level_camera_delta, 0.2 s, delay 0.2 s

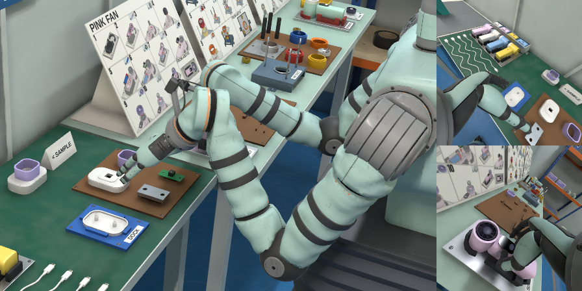R 63 841 1550, -20 98 5, 37 3 93, 19, tips 14 17 91, 14 61 91, 5 36 58. L -75 722 1179, -26 65 71, 65 -43 63, 81, tips 13 10 103, 18 -89 104, 3 -90 105. Base. Camera 897, 5 50 87, 100 -10 0

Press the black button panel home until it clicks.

R497493500500500500495t500504500i500495500m500500505 L500500500500500500500 B500500500
